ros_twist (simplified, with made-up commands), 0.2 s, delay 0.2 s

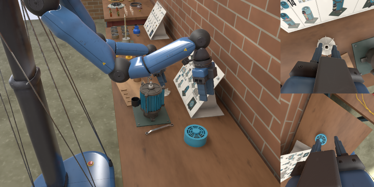R 652 -334 338, 17 -19 -97, -74 -67 0, 46. L 606 218 74, 34 -17 -92, -45 -89 0, 33. Base. Camera 284 -1138 906, 11 83 -55, 99 -14 -2

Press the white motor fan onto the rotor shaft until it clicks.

right_twist: {linear: {x: 0.000, y: 0.000, z: -0.008}, angular: {x: 0.00, y: 0.00, z: 0.00}}
right_gripper: {position: 0.046}
left_twist: {linear: {x: 0.000, y: 0.000, z: -0.009}, angular: {x: 0.00, y: 0.00, z: 0.00}}
left_gripper: {position: 0.033}
cmd_vel: {linear: {x: 0.000, y: 0.000}, angular: {z: 0.00}}
